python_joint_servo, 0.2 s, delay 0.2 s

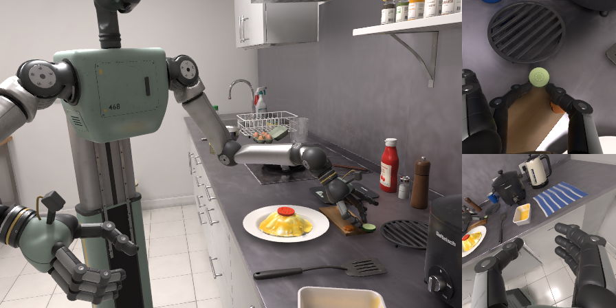R joints 24 55 -8 87 -59 9 153, 662 -344 226, 63 64 -44, 59 -76 -25, 53, tips 0 -36 145, 23 34 147, 0 35 147, -23 35 146. L joints 13 22 10 85 -32 -54 122, 676 428 27, 65 10 -75, 11 -99 -3, 20, tips 0 20 145, 23 -101 131, 0 -18 147, -23 -102 129. Torso joints 873. Base. Camera 1161 -569 531, -70 67 -25, 70 71 -5
right.servo_j([0.427, 0.956, -0.137, 1.521, -1.030, 0.165, 2.663])
right.gripper.move(0.053)
right.move_thumb(0.000, -0.036, 0.145)
right.move_index(0.023, 0.034, 0.147)
right.move_middle(0.000, 0.035, 0.147)
right.move_ring(-0.023, 0.035, 0.146)
left.servo_j([0.231, 0.376, 0.168, 1.478, -0.558, -0.947, 2.129])
left.gripper.move(0.020)
left.move_thumb(0.000, 0.020, 0.145)
left.move_index(0.023, -0.101, 0.131)
left.move_middle(0.000, -0.018, 0.147)
left.move_ring(-0.023, -0.102, 0.129)
torso.move(0.873)
base.move(0.000, 0.000, 0.000)

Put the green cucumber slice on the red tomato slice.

left.servo_j([0.254, 0.376, 0.158, 1.462, -0.542, -0.951, 2.123])
left.gripper.move(0.045)
left.move_thumb(0.000, 0.033, 0.145)
left.move_index(0.023, -0.103, 0.129)
left.move_middle(0.000, -0.030, 0.147)
left.move_ring(-0.023, -0.103, 0.129)
